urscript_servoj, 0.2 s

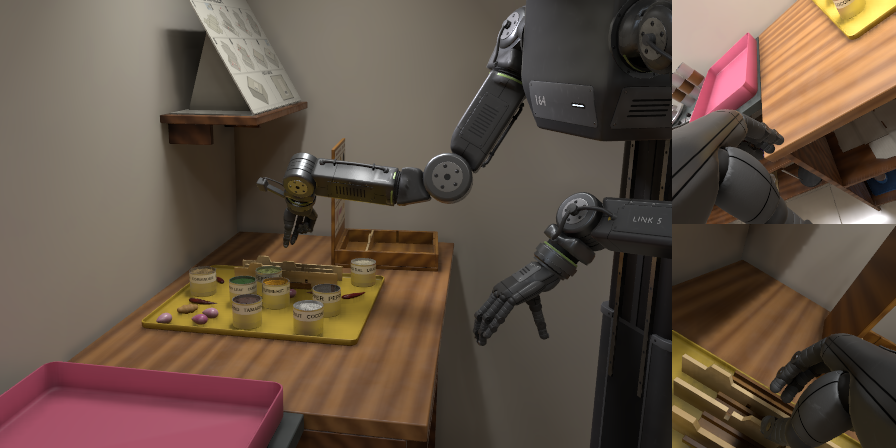R joints 26 -3 30 73 -52 -81 94, 502 -449 104, 23 -11 -97, -43 -90 0, 20, tips 12 23 104, 20 56 105, 5 56 105, -8 34 56, -18 33 50. L joints -7 54 -59 135 -16 -67 68, 268 150 102, 0 0 -100, -98 18 0, 81, tips 13 10 103, 18 -89 104, 3 -90 105, -11 -90 102, -24 -88 86. Torso joints 931. Base. Camera 770 1065 521, -23 -94 -24, -97 24 0
servoj([0.4531, -0.0558, 0.5225, 1.2822, -0.9113, -1.4053, 1.6478]) # right
rq_move(192) # right
set_thumb([0.012, 0.023, 0.104]) # right
set_index([0.020, 0.056, 0.105]) # right
set_middle([0.005, 0.056, 0.105]) # right
set_ring([-0.008, 0.034, 0.056]) # right
set_little([-0.018, 0.033, 0.050]) # right
servoj([-0.1204, 0.9353, -1.0223, 2.3550, -0.2783, -1.1629, 1.1840]) # left
rq_move(0) # left
set_thumb([0.013, 0.010, 0.103]) # left
set_index([0.018, -0.089, 0.104]) # left
set_middle([0.003, -0.090, 0.105]) # left
set_ring([-0.011, -0.090, 0.102]) # left
set_little([-0.024, -0.088, 0.086]) # left
set_torso([0.931])
set_base([0.000, 0.000, 0.0000])

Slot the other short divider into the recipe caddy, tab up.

servoj([0.4464, -0.0354, 0.5117, 1.2064, -0.8989, -1.3637, 1.7070]) # right
set_index([0.020, 0.055, 0.105]) # right
set_middle([0.005, 0.055, 0.105]) # right
